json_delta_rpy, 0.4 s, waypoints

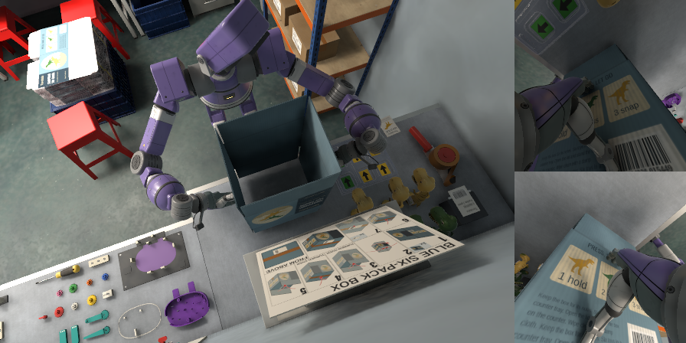R 512 -77 1073, -1 100 -2, -18 -2 -98, 96, tips 15 -37 106, 21 130 107, 4 131 108, -13 131 104. L 507 218 1073, 1 -100 -2, 18 -2 98, 96, tips 15 35 106, 21 -130 107, 4 -130 108, -13 -130 105. Base. Camera 820 -30 2097, -35 3 -94, 30 95 -8

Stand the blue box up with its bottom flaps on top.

{"right": {"position": {"x": -0.8, "y": 7.2, "z": -9.4}, "rotation": {"roll": 0.3, "pitch": -0.2, "yaw": 0.7}, "thumb": {"thumb_x": -0.8, "thumb_y": 3.9, "thumb_z": 3.9}, "index": {"index_x": -0.4, "index_y": 0.6, "index_z": -0.2}, "middle": {"middle_x": -0.6, "middle_y": -8.8, "middle_z": 5.0}, "ring": {"ring_x": 0.2, "ring_y": 0.9, "ring_z": -0.3}}, "left": {"position": {"x": 0.3, "y": -7.2, "z": -9.8}, "rotation": {"roll": -0.5, "pitch": -0.2, "yaw": 0.6}, "thumb": {"thumb_x": 0.7, "thumb_y": -0.6, "thumb_z": 1.9}, "index": {"index_x": 0.0, "index_y": 0.2, "index_z": 0.1}, "middle": {"middle_x": 1.0, "middle_y": 11.0, "middle_z": 6.0}, "ring": {"ring_x": -0.1, "ring_y": -0.2, "ring_z": -0.1}}, "base": {"forward": 0.1, "left": 0.1, "turn_left": 0.0}}
